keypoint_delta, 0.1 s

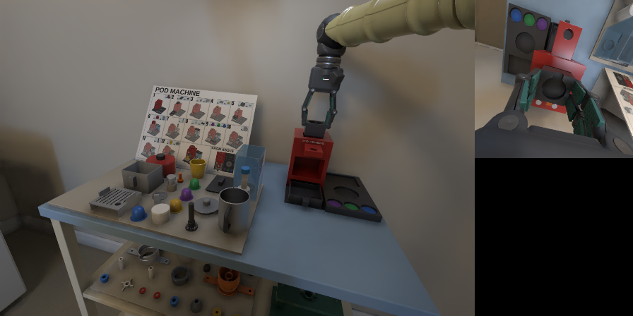R 247 123 640, 0 100 0, -97 0 26, 56. Camera 341, 2 38 93, 100 -7 0

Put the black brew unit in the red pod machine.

R499508500490499504511499498
